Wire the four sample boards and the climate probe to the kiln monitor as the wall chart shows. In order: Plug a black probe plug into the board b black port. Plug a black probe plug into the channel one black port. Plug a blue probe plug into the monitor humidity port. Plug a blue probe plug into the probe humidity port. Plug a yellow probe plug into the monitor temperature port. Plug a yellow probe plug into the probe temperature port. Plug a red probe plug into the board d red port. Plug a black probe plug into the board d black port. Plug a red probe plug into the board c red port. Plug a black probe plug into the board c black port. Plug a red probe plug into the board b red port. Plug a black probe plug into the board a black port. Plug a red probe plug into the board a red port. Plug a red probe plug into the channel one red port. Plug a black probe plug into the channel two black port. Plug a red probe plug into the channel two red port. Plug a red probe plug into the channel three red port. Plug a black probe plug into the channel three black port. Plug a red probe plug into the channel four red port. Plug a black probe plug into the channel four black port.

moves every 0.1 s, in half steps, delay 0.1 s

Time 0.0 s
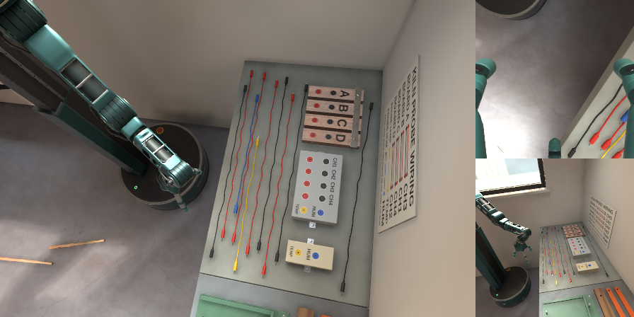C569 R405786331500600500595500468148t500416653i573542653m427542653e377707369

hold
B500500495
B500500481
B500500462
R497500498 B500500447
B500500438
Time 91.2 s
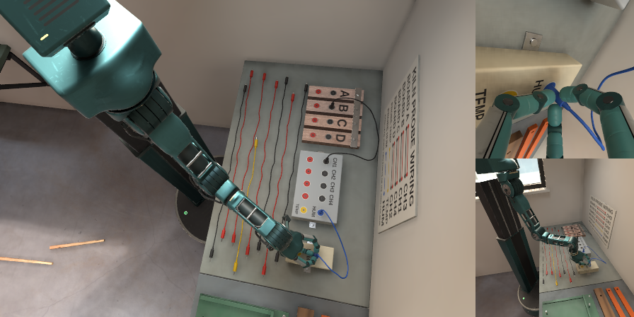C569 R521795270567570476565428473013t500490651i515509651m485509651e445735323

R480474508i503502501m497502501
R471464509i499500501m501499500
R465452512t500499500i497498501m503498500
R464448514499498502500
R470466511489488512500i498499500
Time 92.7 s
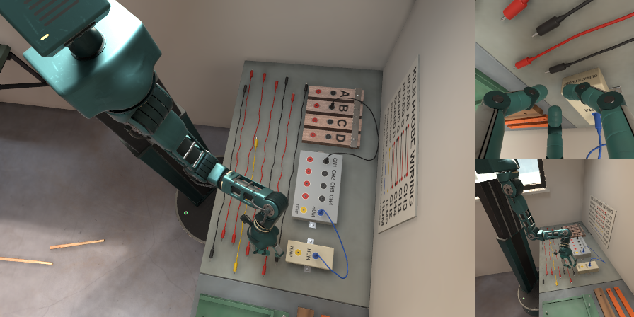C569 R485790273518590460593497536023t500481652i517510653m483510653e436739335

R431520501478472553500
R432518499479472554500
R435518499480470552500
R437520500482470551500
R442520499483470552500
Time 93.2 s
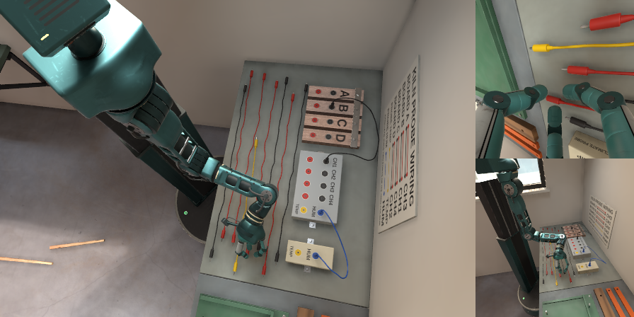C569 R466795272488582444569548555023t500481652i517510653m483510653e428740341

R452518496483466552500
R462518495486466548500
R477514494491472538500
R489510495494480525500
R497506498496488512500
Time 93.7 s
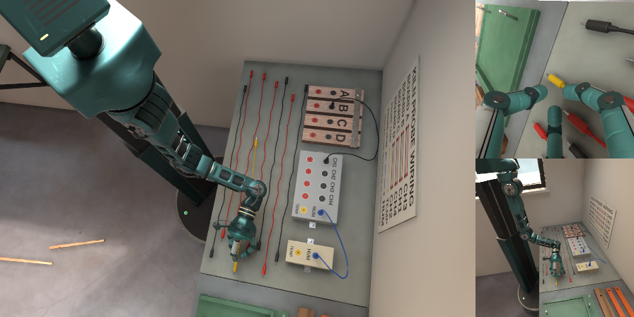C569 R456798271475566429526575561023t500481652i517510653m483510653e422740343

hold
R500500500500500500500
hold
R500500497
R496504485500504500500
R491508471500506500500
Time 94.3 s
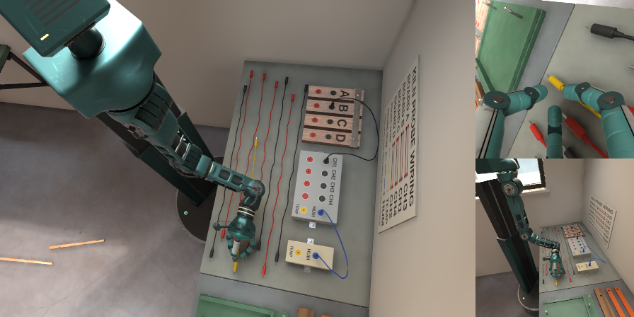C569 R455799270475564427521577561023t500481652i517510653m483510653e422740344

R488518465500508500500
R489526468500508500500
R495528479
R497528490
R498518499
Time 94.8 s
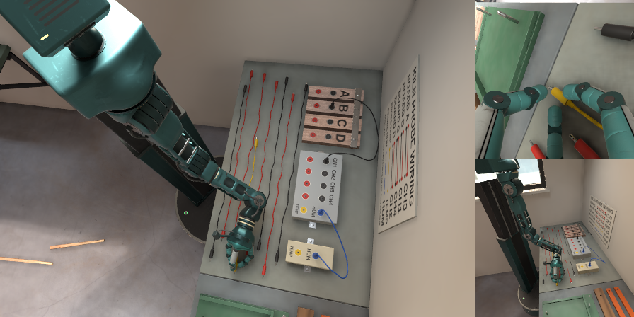C569 R453804263471564429524577559023t500481652i517510653m483510653e429740340

hold
hold
Rm498501501
Rt500509500i491495500m509495500
Rt500511500i483490491m517490491
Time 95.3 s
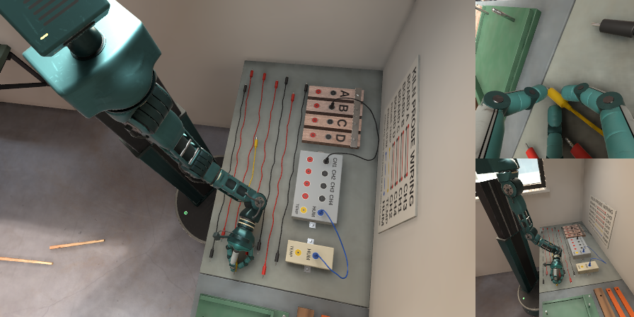C569 R453806262471564429524577559021t500481652i516509652m484509652e431740339

Ri485491491m515491491
Ri488494492m512494492
Ri489495494m512494493
Ri489495494m511494493
Rt500501500i489495494m511495493
